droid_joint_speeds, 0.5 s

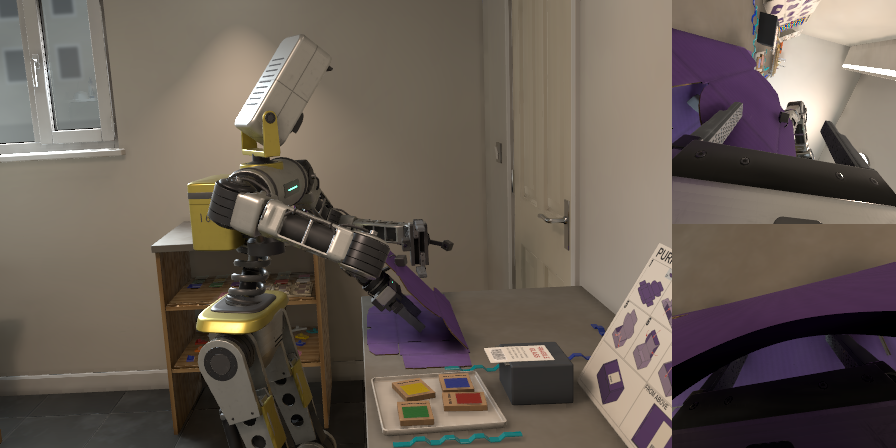R joints 70 6 -111 109 19 -86 106, 385 62 18, 68 14 -72, 20 -98 0, 109. L joints 2 55 -15 105 143 -58 -1, 389 173 159, 20 -98 -2, 0 -2 100, 110. Torso joints 461. Base. Camera 613 -1615 565, -24 96 -18, 97 23 -6

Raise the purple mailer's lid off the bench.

[0.02, 0.01, 0.00, 0.02, 0.02, 0.01, -0.04, 0.00, 0.77, -0.24, -0.19, -0.88, -0.11, -0.53, 0.10, 0.00, 0.000, 0.000, 0.000, 0.000]
